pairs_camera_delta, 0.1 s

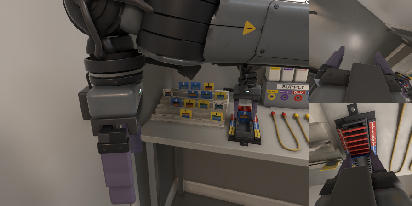R 366 48 826, 6 94 34, 93 7 -37, 56. L -36 87 286, 6 94 34, 2 -34 94, 94. Base. Camera 397, -6 -94 -34

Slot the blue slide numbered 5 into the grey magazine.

R: position x=-1 y=-9 z=-3 | L: position x=+0 y=+0 z=+0
